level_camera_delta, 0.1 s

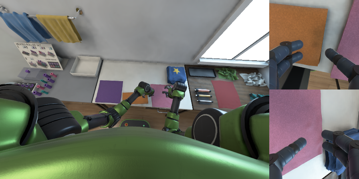R 311 813 352, -6 81 59, 4 -59 81, 26, tips 0 -22 146, 12 21 147, -12 21 147. L 129 889 320, -8 100 -1, 100 8 4, 39, tips 0 28 146, 12 -27 147, -12 -27 146. Base. Head 3 66. Camera 1730, 0 91 41, 100 0 0

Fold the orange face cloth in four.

R500500500500500500499i500500500m500500500 L500517500500500501499t500500500i500500500m500500500 B500500500
